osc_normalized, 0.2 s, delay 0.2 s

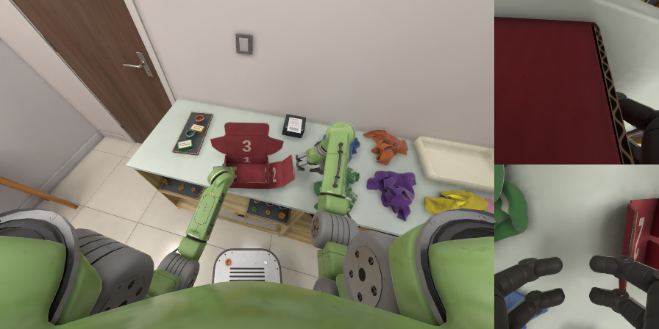R 502 -271 110, 11 14 -98, 4 99 15, 25, tips 18 -20 130, 18 20 130, -18 20 130, -18 -21 130. L 533 107 22, 61 4 -79, -1 100 4, 4, tips 19 13 130, 18 -8 130, -18 -8 130, -18 13 130. Base. Head 0 57. Camera 102 0 760, 54 0 -84, 0 -100 0

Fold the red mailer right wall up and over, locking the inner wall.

[0.011, 0.033, -0.155, 0.075, 0.009, 0.015, 0.61, 0.000, 0.000, 0.000, 0.000, 0.000, 0.000, 0.000, 0.000, 0.000, 0.000, 0.000, 0.000, 0.000, 0.000, 0.000, 0.000, 0.000, 0.000, 1.00, 0.000, 0.000, 0.000, 0.000, 0.000, 0.000, 0.000, 0.000, 0.000, 0.000, 0.000, 0.000, 0.000, 0.000, 0.000, 0.000, 0.000]
